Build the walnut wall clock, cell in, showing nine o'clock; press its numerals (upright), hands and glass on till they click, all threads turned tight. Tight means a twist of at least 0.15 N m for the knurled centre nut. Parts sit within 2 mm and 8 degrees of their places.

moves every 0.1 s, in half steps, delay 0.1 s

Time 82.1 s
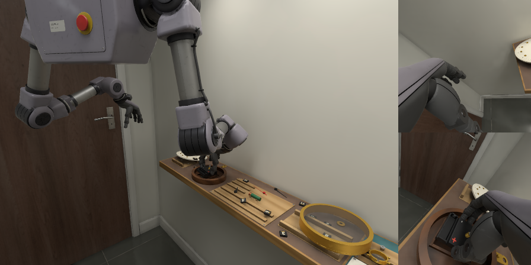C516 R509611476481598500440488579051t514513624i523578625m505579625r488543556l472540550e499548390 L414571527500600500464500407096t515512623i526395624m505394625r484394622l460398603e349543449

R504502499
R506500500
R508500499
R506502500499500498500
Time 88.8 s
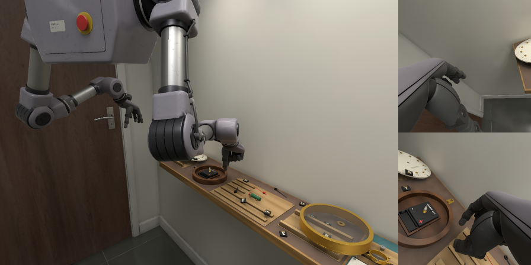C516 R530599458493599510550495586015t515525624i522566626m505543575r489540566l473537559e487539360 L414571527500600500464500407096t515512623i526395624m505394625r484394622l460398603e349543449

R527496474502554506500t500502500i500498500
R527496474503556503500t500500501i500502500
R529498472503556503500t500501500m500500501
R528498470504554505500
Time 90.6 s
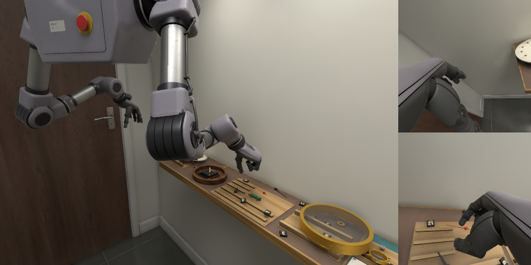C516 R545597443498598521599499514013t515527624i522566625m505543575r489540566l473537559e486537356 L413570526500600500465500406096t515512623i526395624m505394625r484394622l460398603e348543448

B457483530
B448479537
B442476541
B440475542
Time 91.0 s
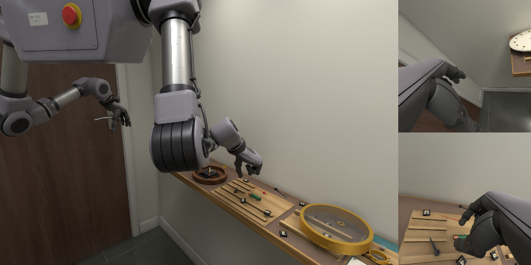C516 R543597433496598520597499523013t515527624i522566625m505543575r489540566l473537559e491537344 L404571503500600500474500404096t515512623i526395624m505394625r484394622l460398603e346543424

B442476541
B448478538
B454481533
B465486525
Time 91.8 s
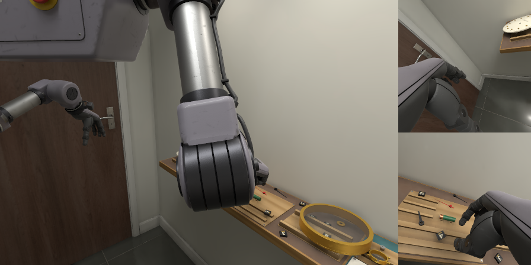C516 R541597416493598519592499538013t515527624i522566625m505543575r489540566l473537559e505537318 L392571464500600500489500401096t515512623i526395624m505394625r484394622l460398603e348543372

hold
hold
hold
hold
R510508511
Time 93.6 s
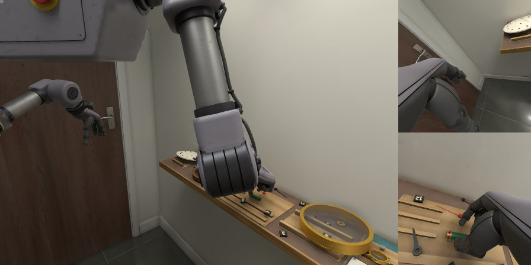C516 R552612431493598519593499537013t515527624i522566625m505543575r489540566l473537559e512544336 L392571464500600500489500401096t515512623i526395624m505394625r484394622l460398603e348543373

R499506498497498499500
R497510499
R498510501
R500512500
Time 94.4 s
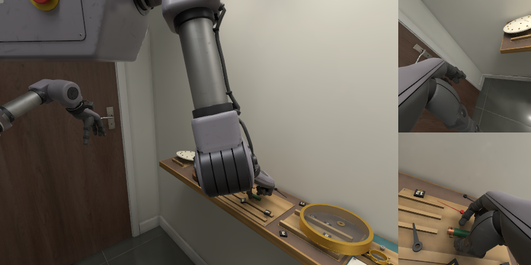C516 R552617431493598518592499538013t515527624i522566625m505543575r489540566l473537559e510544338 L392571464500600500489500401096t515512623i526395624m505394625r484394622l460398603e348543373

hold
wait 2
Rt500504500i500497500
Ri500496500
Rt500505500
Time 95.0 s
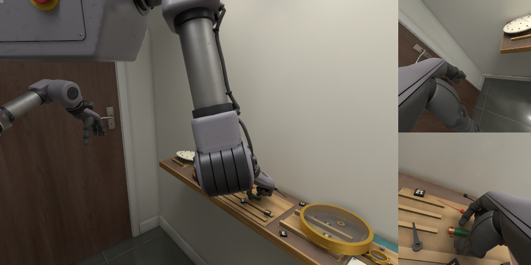C516 R552617431493598518592499538013t515527624i522566625m505543575r489540566l473537559e510544338 L392571464500600500489500401096t515512623i526395624m505394625r484394622l460398603e348543373

Rt500505500i500496500
Ri500496500
Rt500505500i500496500
Rt500505500i500496500
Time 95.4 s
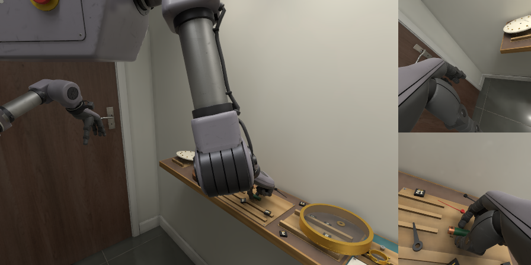C516 R552617431493598518592499538006t515531625i522561625m505543575r489540566l473537559e510544338 L392571464500600500489500401096t515512623i526395624m505394625r484394622l460398603e348543373

Rt500505500i500496500
Rt500503499i500499499
Rt501509497i500493497m500500498r500500499l500500499
Rt501515494i499487494m500500497r500500497l500500497
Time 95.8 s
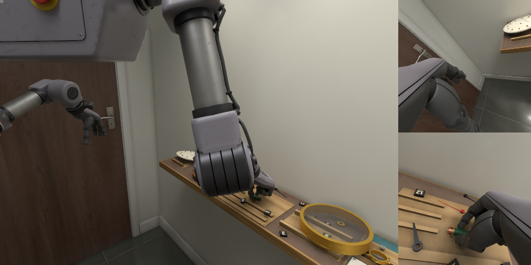C516 R552617431493598518592499538002t515534625i521559626m505543575r489540566l473537559e510544338 L392571464500600500489500401096t515512623i526395624m505394625r484394622l460398603e348543373

Rt502517494i499484494m500500497
Rm500500497r500500497l500500497
Rt502511497i499488496m500500497r500500497l500500498
Rt502509498i499491497m500500497l500500498
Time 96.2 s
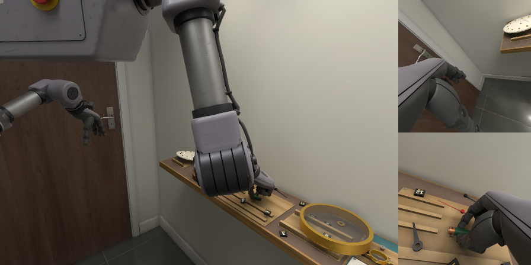C516 R552617431493598518593499538000t514536624i521558625m505543571r489540563l473537556e510544338 L392571464500600500489500401096t515512623i526395624m505394625r484394622l460398603e348543373

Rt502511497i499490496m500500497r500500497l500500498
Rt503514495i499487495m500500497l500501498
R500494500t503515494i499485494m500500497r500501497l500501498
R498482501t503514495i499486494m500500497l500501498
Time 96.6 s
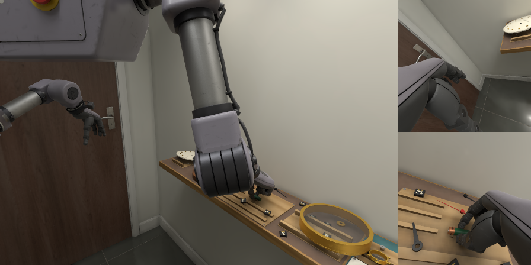C516 R552617431493598518593499538000t514535624i521557625m505544567r489540559l473538554e510544338 L392571464500600500489500401096t515512623i526395624m505394625r484394622l460398603e348543373

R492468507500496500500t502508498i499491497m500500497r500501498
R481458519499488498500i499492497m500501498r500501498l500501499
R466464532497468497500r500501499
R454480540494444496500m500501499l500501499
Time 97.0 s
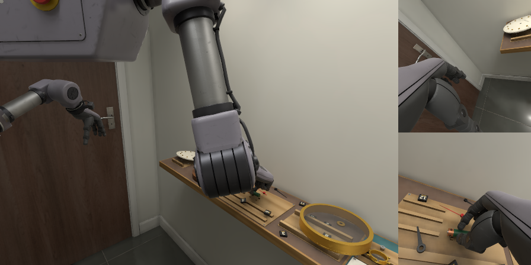C516 R550610433493598517590498544000t516541623i521552623m505544563r488542556l472539551e510544337 L392571464500600500489500401096t515512623i526395624m505394625r484394622l460398603e348543373

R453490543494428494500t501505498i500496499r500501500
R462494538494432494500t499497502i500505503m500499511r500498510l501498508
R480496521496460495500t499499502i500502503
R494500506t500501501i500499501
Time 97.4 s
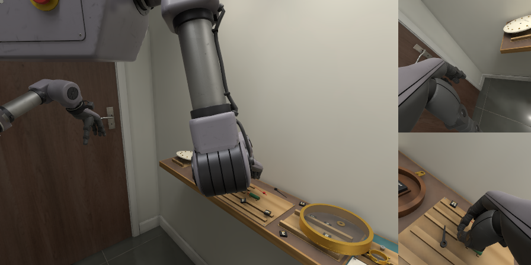C516 R541608441492599509562498579000t515540624i521554625m505543569r489541561l473538555e510545339 L392571464500600500489500401096t515512623i526395624m505394625r484394622l460398603e348543373

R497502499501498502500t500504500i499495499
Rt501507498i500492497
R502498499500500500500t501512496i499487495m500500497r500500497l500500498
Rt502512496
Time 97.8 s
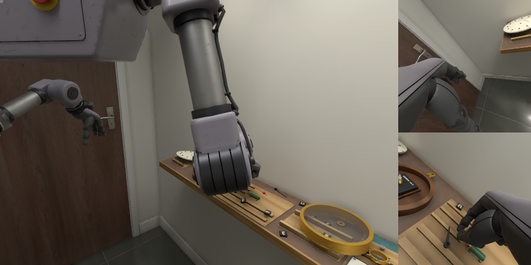C516 R540608441491599509560498580000t515542624i521552625m505544574r489540566l473537559e510545339 L392571464500600500489500401096t515512623i526395624m505394625r484394622l460398603e348543373

R500500500t501503499i500496499m500500497r500500497l500500497
R502500499500502500500t501502499i500498499m500500498r500500498
R508500493501508502500t501498500i500502500m500500499r500500499l500500499
R517500486503518501500t501490500i501510500m500500502r500500502l500500502
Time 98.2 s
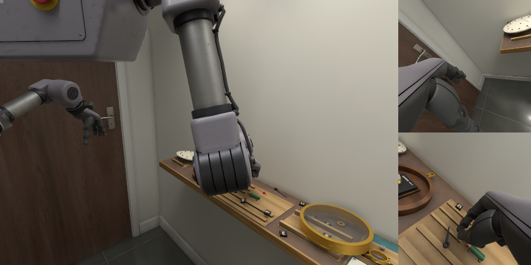C516 R541608441491599509560498580000t514542624i521551625m505544570r489540562l473537556e510545339 L392571464500600500489500401096t515512623i526395624m505394625r484394622l460398603e348543373

R523500480503530503500t501485500i502515500m500500504r500500504l500500504
R525502479503538503500
R527504479503544503500
R526506477506548504500
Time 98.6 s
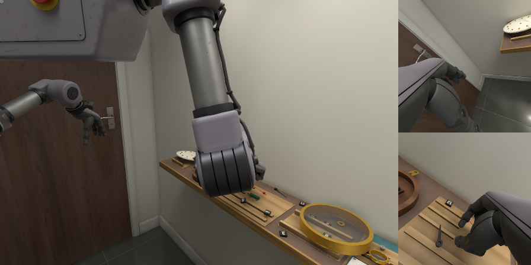C516 R545608437491599512574498567010t515529624i522564625m505543574r489540565l473537559e511544337 L392571464500600500489500401096t515512623i526395624m505394625r484394622l460398603e348543373

R526510477506544504500
R525514479503534503500
R517520486501520502500
R508522493500508500500
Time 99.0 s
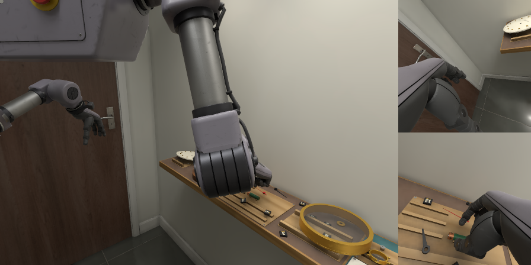C516 R550610433493598518591499541014t515526624i522567625m505544574r489540566l473537560e511544337 L392571464500600500489500401096t515512623i526395624m505394625r484394622l460398603e348543373

R501516497
R500506500
hold
hold
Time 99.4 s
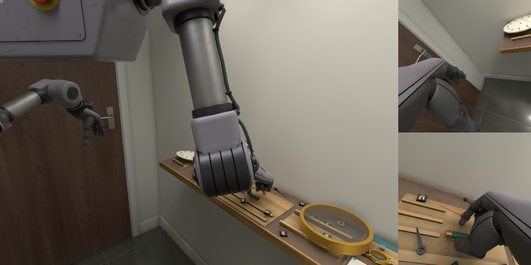C516 R551613432493598518593499538014t515526624i522567625m505544574r489540566l473537560e510544338 L392571464500600500489500401096t515512623i526395624m505394625r484394622l460398603e348543373

R500504500500498500500
R500508500500496500500
R500510500
R500512500
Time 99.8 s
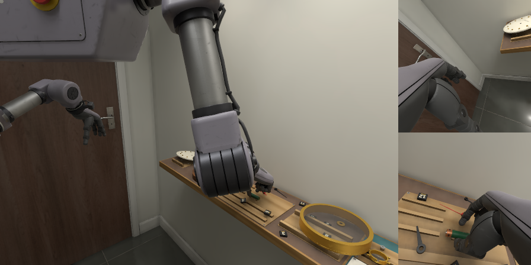C516 R551614432493598518592499540014t515526624i522567625m505544574r489540566l473537560e510544338 L392571464500600500489500401096t515512623i526395624m505394625r484394622l460398603e348543373

R500512500
R500512500
R500508500
R500506500
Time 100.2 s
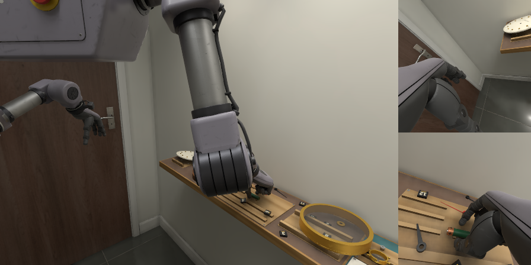C516 R551617432493598518592499540014t515526624i522567625m505544574r489540566l473537560e510545339 L392571464500600500489500401096t515512623i526395624m505394625r484394622l460398603e348543373

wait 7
Rt500500501
hold
hold
hold
R500500500t500503500i500499500
R500502500t500507499i500496500
hold
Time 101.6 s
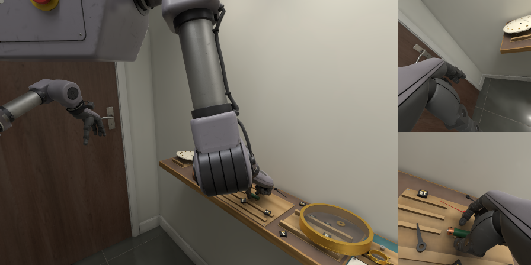C516 R552617432493598518592499540013t515527625i522567625m505544574r489540566l473537560e510545339 L392571464500600500489500401096t515512623i526395624m505394625r484394622l460398603e348543373

Rt500506499i500496500
Rt500504500i500496500
Ri500496500
Rt500504500i500496500
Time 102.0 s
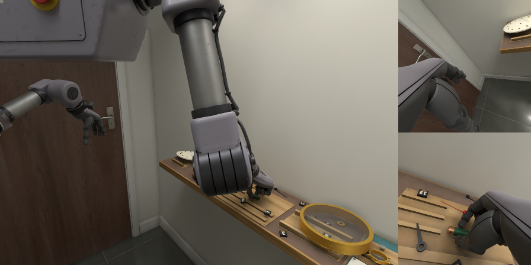C516 R551617432493598518592499540005t515533624i522562625m505544574r489540566l473537560e510545339 L392571464500600500489500401096t515512623i526395624m505394625r484394622l460398603e348543373

Rt500500499i499496500
R499502498
Rt501506498i500495498l500500499
Rt501513497i499491496m500500497r500500497l500500498
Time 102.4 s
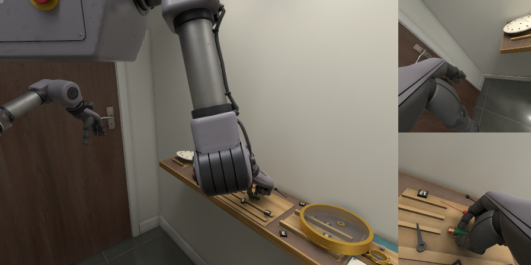C516 R552617432493598518592499540003t515533624i521558626m505544574r489540566l473537560e510545339 L392571464500600500489500401096t515512623i526395624m505394625r484394622l460398603e348543373

Rt502516496i499488495l500500497
Rm500500497r500500497
Ri499487495m500500497r500500497l500500498
Rt502513496m500500497l500500498
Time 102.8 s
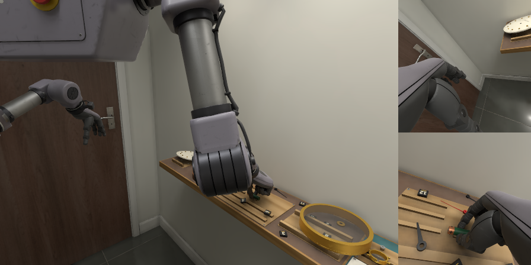C516 R551617432493598518592499539000t514536624i521558625m505544571r489540563l473537557e510545339 L392571464500600500489500401096t515512623i526395624m505394625r484394622l460398603e348543373

Rm500500497r500500497l500500498
hold
Rt501510497i499490496m500500498l500500499
Rt501503499i500497499m500500501r500500501
Rt500499500i500501500l500500501
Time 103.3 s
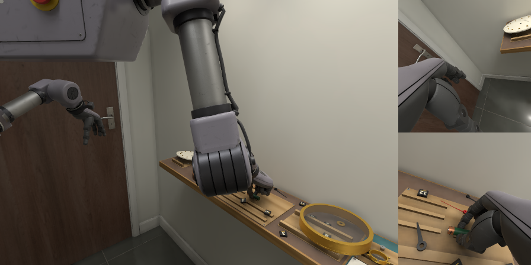C516 R551617432493598518592499539001t514535624i521558625m505544567r489540560l473537554e510545339 L392571464500600500489500401096t515512623i526395624m505394625r484394622l460398603e348543373

R500500500
Rt500499500i500501500
Rt500499500
Rt500497500i500502500
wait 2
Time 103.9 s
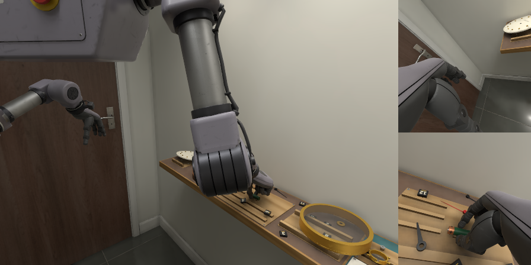C516 R551617432493598518592499540004t514533624i522560625m505544568r489541560l473537556e510545339 L392571464500600500489500401096t515512623i526395624m505394625r484394622l460398603e348543373

Rt500498500
R501500502497500499500
R501500502489500499500
R499500504479500501500
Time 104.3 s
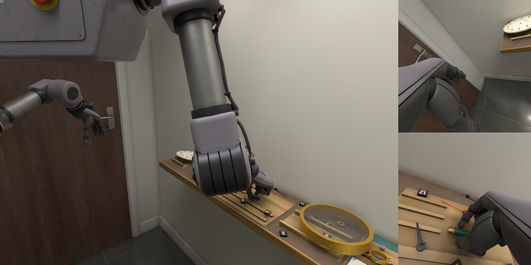C516 R551617432494598517592499540007t514531624i522562625m505544568r489541560l473537556e510545339 L392571464500600500489500401096t515512623i526395624m505394625r484394622l460398603e348543373

R500500506473498500500
R498500507475498500500t500501500m500500501r500500501
R499502503483500499500l500500501
Rm500500501r500500501
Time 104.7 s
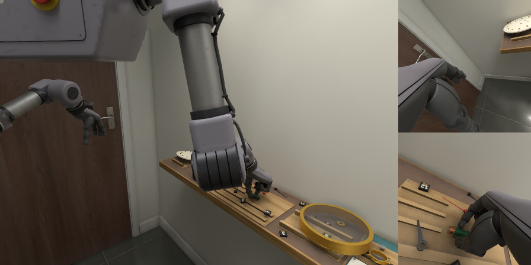C516 R551617433494600500592506540007t514531624i522561625m505544569r489540561l473537556e509547345 L392571464500600500489500401096t515512623i526395624m505394625r484394622l460398603e348543373

R499504498498500501500
hold
hold
Rt501501500i500499500m500500505r500500505l500500503
Rt501504500i500496500
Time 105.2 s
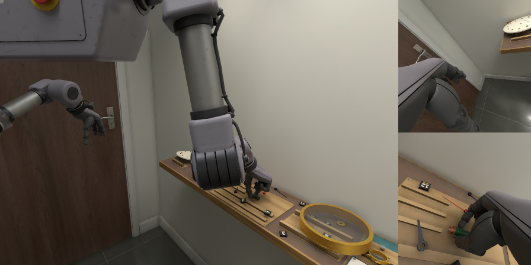C516 R551617433494600499592506540006t515531624i522561625m505543571r489540563l473537557e509547347 L393571464500600500489500401096t515512623i526395624m505394625r484394622l460398603e348543373

hold
Rt500504500i500496500r500500501
Rt500501500i500499500
Rt501505498i500494498m500500499r500500499l500500499
Rt501511497i499489496m500500497r500500497l500500498
Rt501514495i499486494l500500497
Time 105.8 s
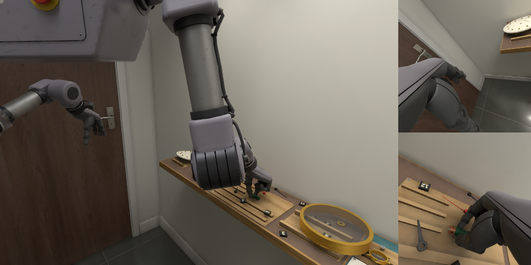C516 R551617433494600499592506540003t515534624i521559626m505544574r489540566l473537559e509547347 L393571464500600500489500401096t515512623i526395624m505394625r484394622l460398603e348543373

Rm500500497r500500497
Ri499487495m500500497r500500497l500500498
Rt503513496m500500497l500500498
Rm500500497r500500497l500500498
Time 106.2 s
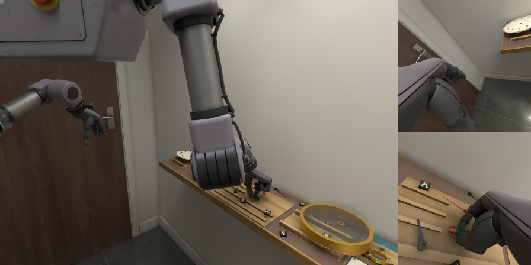C516 R551617433493600498592507540001t514535624i521557625m505544570r489541562l473537556e509547347 L392571464500600500489500401096t515512623i526395624m505394625r484394622l460398603e348543373

Rm500500497l500500498
Rm500500497r500501497l500501498
R500500500
R500496500m500500497r500501498l500501498
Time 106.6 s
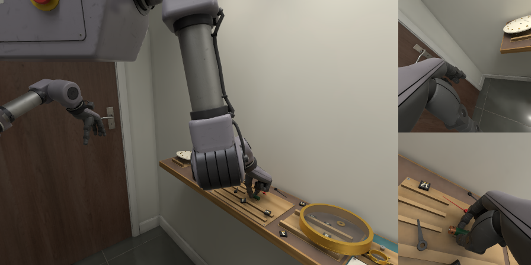C516 R551617433493600498592507540001t514535624i521557625m505544566r488541558l473538553e509547347 L392571464500600500489500401096t515512623i526395624m505394625r484394622l460398603e348543373

R500492500
R500488500m500501498r500501498l500501499
R500484500
R502484499
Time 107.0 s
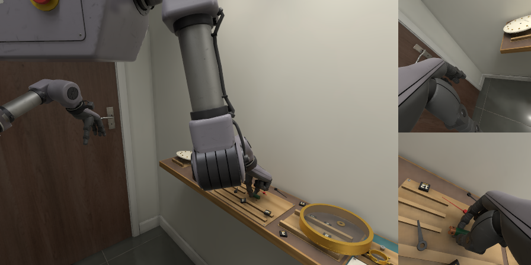C516 R551615433493600498592507540001t514535624i521557625m505544563r488542557l473539552e509547347 L392571464500600500489500401096t515512623i526395624m505394625r484394622l460398603e348543373

R500488500
hold
hold
hold
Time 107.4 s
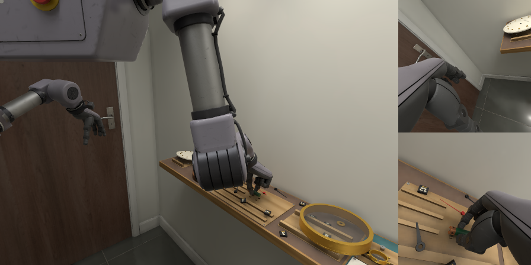C516 R551613432493600498592507540001t514535624i521557625m505545563r488542556l472539552e509547346 L392571464500600500489500401096t515512623i526395624m505394625r484394622l460398603e348543373

R492484509500498500500
R482470516500492500500
R468470530499470498500
R456482538497446497500
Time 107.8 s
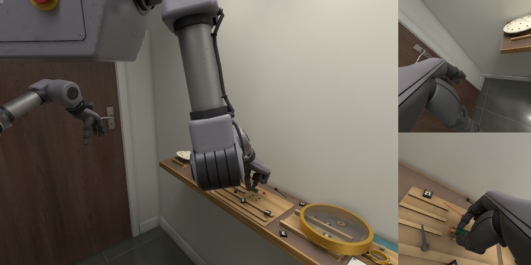C516 R549609435494600498590507544001t514535624i521557625m505545563r488542556l472539552e509547346 L392571464500600500489500401096t515512623i526395624m505394625r484394622l460398603e348543373

R452492539497432497500
R454496538497426497500
R459498535497422497500
R461498534497420497500
